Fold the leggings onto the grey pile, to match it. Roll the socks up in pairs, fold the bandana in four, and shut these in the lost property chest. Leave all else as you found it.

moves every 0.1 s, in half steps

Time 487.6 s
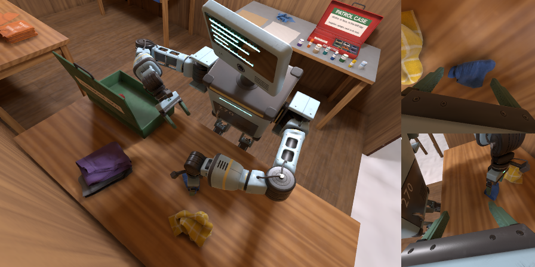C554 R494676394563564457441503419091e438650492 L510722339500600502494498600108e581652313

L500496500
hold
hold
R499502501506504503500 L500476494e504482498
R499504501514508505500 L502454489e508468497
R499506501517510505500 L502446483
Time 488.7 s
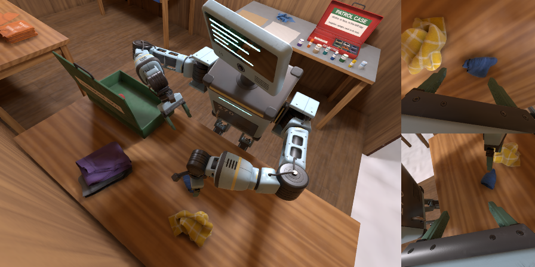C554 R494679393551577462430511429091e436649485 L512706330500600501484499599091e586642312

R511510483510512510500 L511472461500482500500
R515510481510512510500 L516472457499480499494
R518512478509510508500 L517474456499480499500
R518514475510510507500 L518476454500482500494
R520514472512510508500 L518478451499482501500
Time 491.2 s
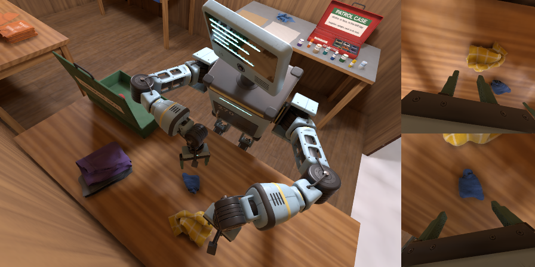C554 R511706351503599490402501482103e451643408 L531685283500600500423500564042e604634308

R496536458507514507500e531506461 L509494478499488499500
R494536456507514507500 L508496480499490499500
R494536459507512507500 L508498483500490500500
R496518472504506504500 L504494490
R500508492501502501500 L503500497500498500497
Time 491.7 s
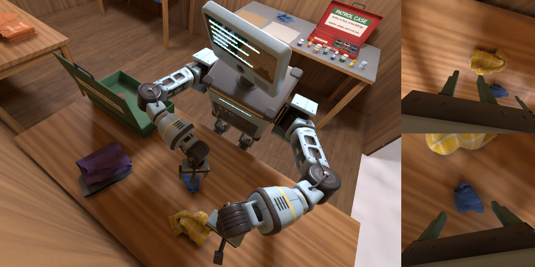C554 R510714342497600496400497491103e459646399 L533684279500600500418500558042e604634308

hold
hold
hold
hold
R500524492500502500503
R498546485501506499500
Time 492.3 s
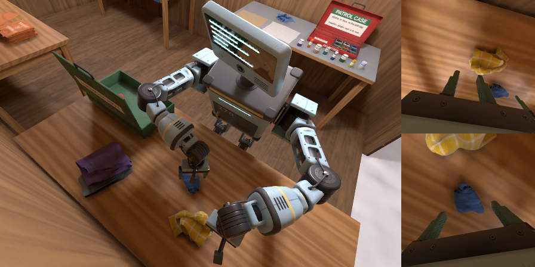C554 R509715341497600495400497492106e459647398 L533684279500600500418500558039e604634308

R500554486504508498500
R500548489503506500500
R500544494500504500500
R500538497 L500500500
R500536500e506514497
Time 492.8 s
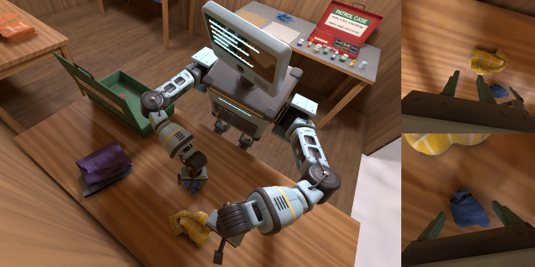C554 R509728339498600497400497497106e461655396 L533684279500600500418500558039e604634308

R501532499
R501528499
R500524500
R500512500
hold
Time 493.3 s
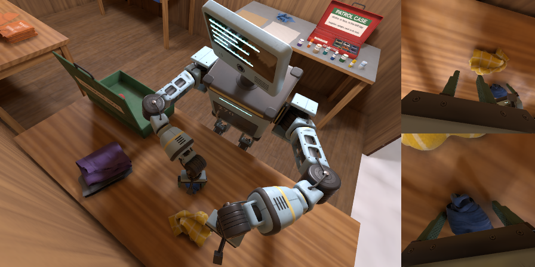C554 R509735339497600497400497497106e463658396 L533684279500600500418500558039e604634308

R500500500
R500500500500500500484
hold
hold
hold
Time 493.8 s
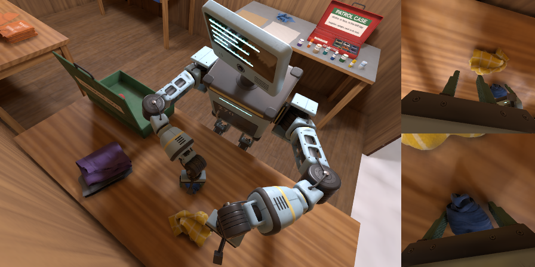C554 R509735339497600497400497496090e463658396 L533684279500600500418500558039e604634308

R500500500500500500484
hold
hold
hold
R500500500500500500490
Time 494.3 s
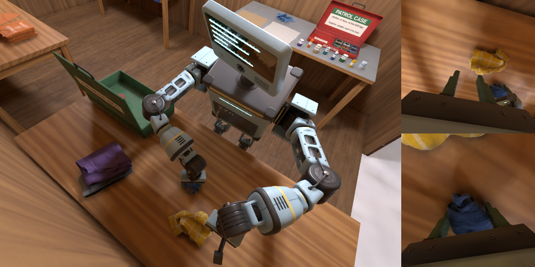C554 R509735339497600497400497496068e463658396 L533684279500600500418500558039e604634308

R500500500500500500490
R500500500500500500494
hold
hold
hold
R500500500500500500490
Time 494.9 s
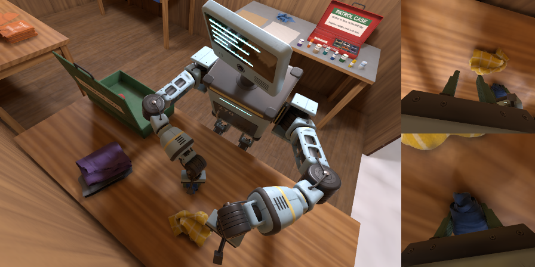C554 R509735339497600497400497496058e463658396 L533684279500600500418500558039e604634308

R500500500500500500490
R500500500500500500494
hold
hold
hold
R500500500500500500490
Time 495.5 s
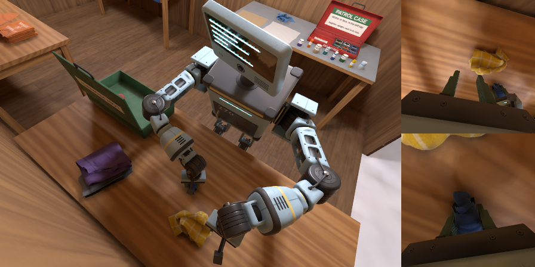C554 R509735339497600497400497496042e463658396 L533684279500600500418500558039e604634308

R500500500500500500490
R500500500500500500494
hold
hold
R499502499500500500497
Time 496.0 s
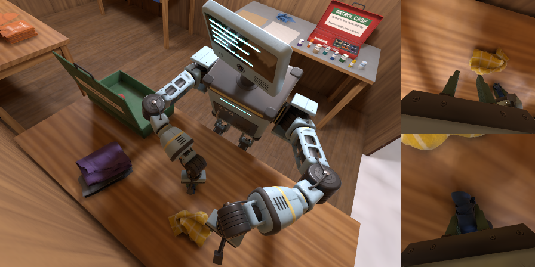C554 R509735339498600497400497496027e463658396 L533684279500600500418500558039e604634308

R499502499500500500490
R500500500500500500490
R500500500500500500490
hold
R500502500500500500491
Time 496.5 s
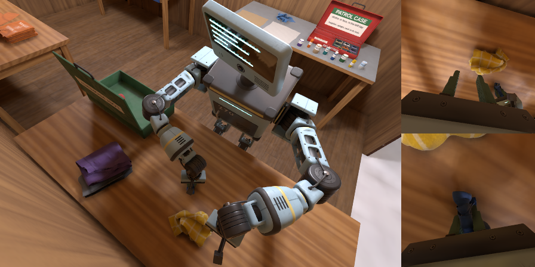C554 R509735338498600497400497496017e463658396 L533684279500600500418500558039e604634308

R500500500500500500491
R500500500500500500492
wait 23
R499498501
R500486503
R503470506
R505462510
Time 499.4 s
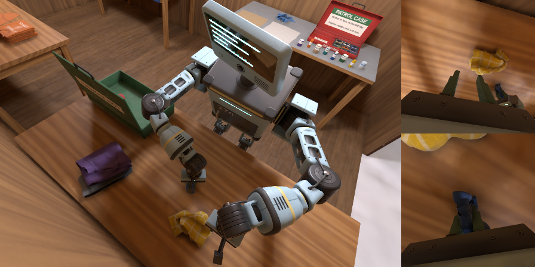C554 R510732339498600497400498496016e462657396 L533684279500600500418500558039e604634308

R505460513
R505460513
R506462514e495472506
R503462520500502500500
R502460524500506500500
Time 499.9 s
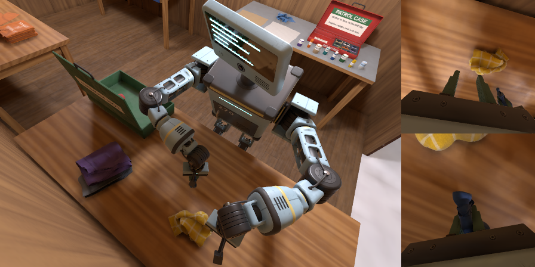C554 R511721343498600497400498497016e459650398 L533683279500600500418500558039e604633308

R500458533500508500500
R497456538500506500500
R492458547500506500500
R490458551500508500500
R488462554500508500500
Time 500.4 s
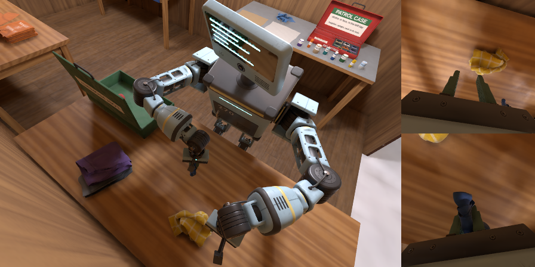C554 R510710354498600496400498503016e453644405 L533684279500600500418500558039e604633308

R485466554500506500500e472474539
R483470553500506500500e472474542
R480474550500508500500e475478542
R476480549500508500500
R472486550503508500500
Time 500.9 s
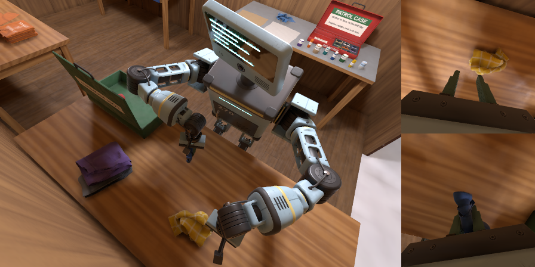C554 R505702368497600495400498510016e446638417 L533684279500600500418500558039e604634308

R466486551504510498500
R462486552503510497500
R458488557501510499500
R454490558501510499500
R451490558503510500500
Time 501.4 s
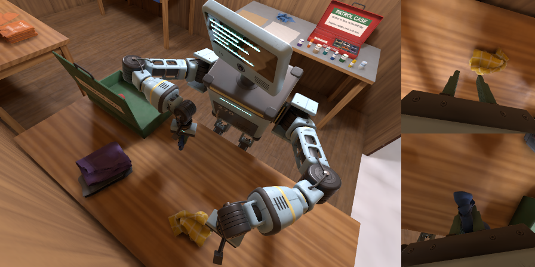C554 R494699382499600497402499518016e437638434 L533684279500600500418500558039e604634308

R448490558503510500500e477498586
R448492558501510499500e482502593
R447494560503510497500e488510595
R447496560504510498500e492514594
R447496557503510500500e497514591
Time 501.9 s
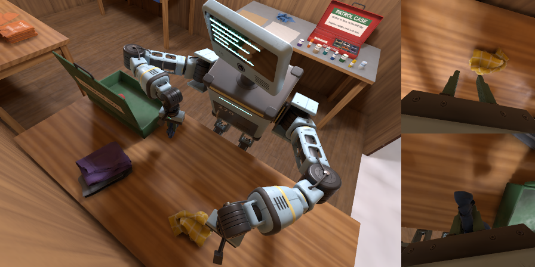C554 R480697398500600499404500526016e433640459 L533684279500600500418500558039e604633308

R449496554500508500500e505516592
R449496554500508500500e509518590
R447496554500508500500e516520589
R445498553501506501500e518520586
R445498553501506501500
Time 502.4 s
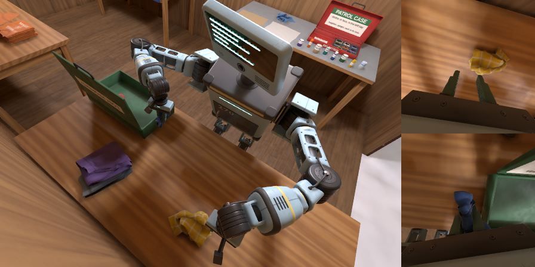C554 R466696413500600500405501533016e436645484 L533684279500600500418500558039e604633308

R448498550500506500500
R467498532500504500500
hold
R499500499
hold
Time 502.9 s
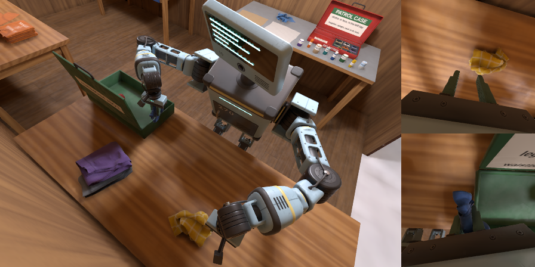C554 R459695420500600500406500535016e440648494 L533684279500600500418500558039e604633308

R500500500500502500500
hold
hold
R484500515500504500500
R460498534500506500500
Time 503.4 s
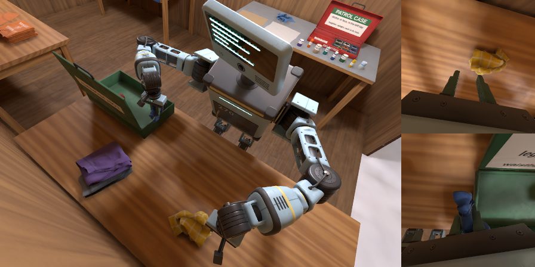C554 R457695421500600500407500536016e440648496 L533684279500600500418500558039e604633308

R446498549500508500500
R444498554500508503500
R444498554500506503500e539522555
R444498554500506500500e537522545
R444498554500508500500e535522541
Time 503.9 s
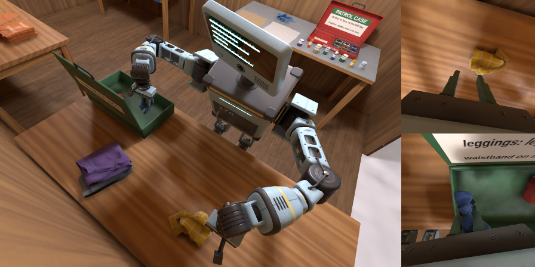C554 R443695435500600500409500541016e449653511 L533684279501600500418500558039e604634308

R445498556501508501500e531518534
R447500557501506501500
R445502558500506500500
R445502561500506500500
R447502565501506501500
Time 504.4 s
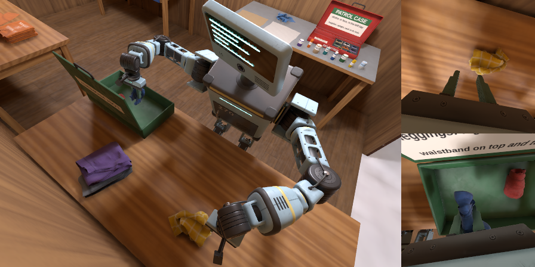C554 R428695451500600500411501546016e458657520 L533684279500600500418500558039e604634308

R446504567e526514522
R446506567500504500500e523512519
R446508567500506500500e523496522
R446508570501506501500
R449508570501506501500
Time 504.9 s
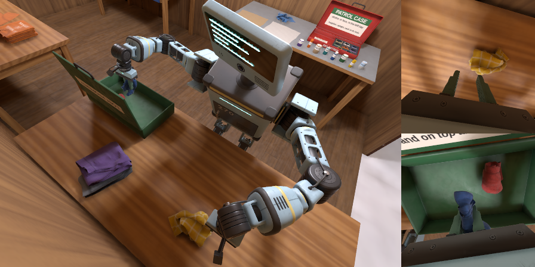C554 R414697469500600500413500550016e464658525 L533684279500600500418500558039e604634308

R448508567500506503500
R451510564499506501500
R454512561500506500500e500502503
R457512555501506501500e497502500
R459512549501506501500e494500497
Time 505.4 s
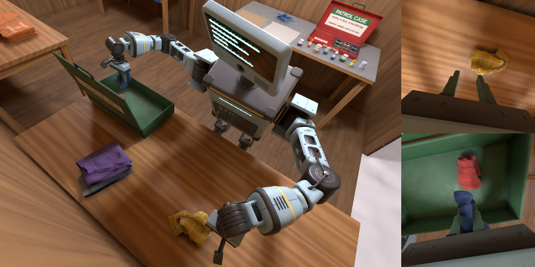C554 R401700486500600500416500554016e465658526 L533684279500600500418500558039e604634308

R463512545e494498497
R467514541500504500500e493498496
R471516534500504500500e489498495
R473518529499504499500e490498493
R475522526497504497500e486498492
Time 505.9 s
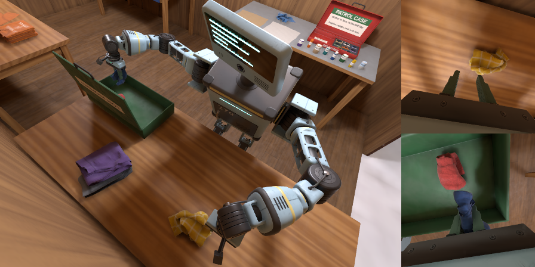C554 R393704496501600499417501556015e463657525 L533684279500600500418500558039e604634308

R477526525497502494500e484500488
R480530522497502494500e484502488 Le501502499
R481534520
R481536518497502497500
R484540518497502494500
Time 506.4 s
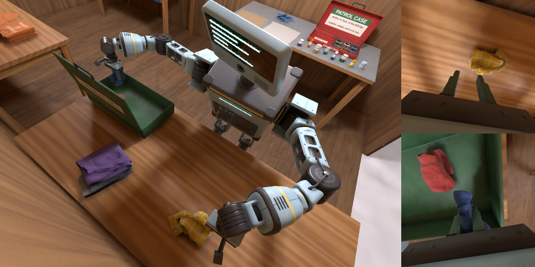C554 R387712502505600496418506557015e459657521 L533684279500600500418500558039e604634308

R486542515497502494500
R490542510497502497500
R495530506497500497500
R497512503
hold
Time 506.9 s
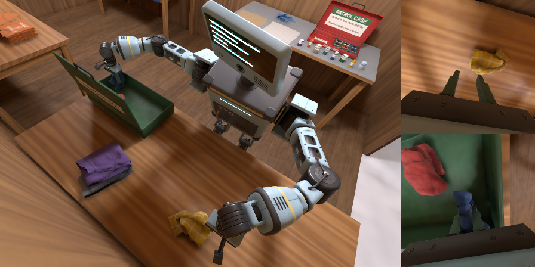C554 R385721505508599494419510557015e456657518 L533684279500600500418500558039e604634308

hold
R500498500500502500500
R500500500
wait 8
R501500499
R503504497
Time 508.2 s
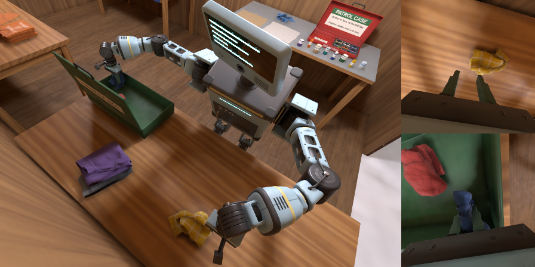C554 R385721505508599494419510558015e456657518 L533684279500600500418500558039e604634308

R506508497
R508510497
R508510497
R507510496
R507508496
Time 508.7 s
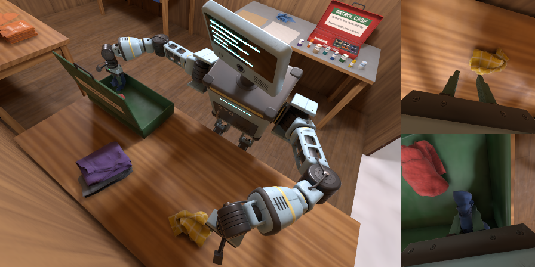C554 R386723504508600494419510558015e457657519 L533684279500600500418500558039e604634308

R507508496
R507508496
R507508496
R507506496
R507506496
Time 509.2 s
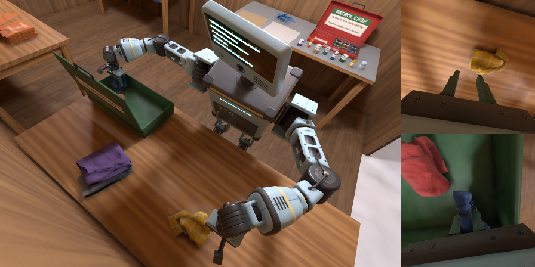C554 R388725502508600494419510558015e458657520 L533684279500600500418500558039e604634308

R510508495
R510508495
R508506497
R507506496e506510503
R507508496
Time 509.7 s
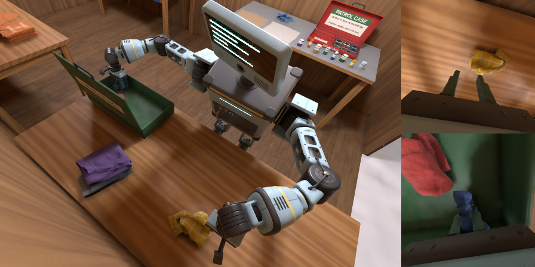C554 R390727501508600494419510558015e459658522 L533684279500600500418500558039e604634308

R507508496
R508510497
R508508497
R506508497
R506510497
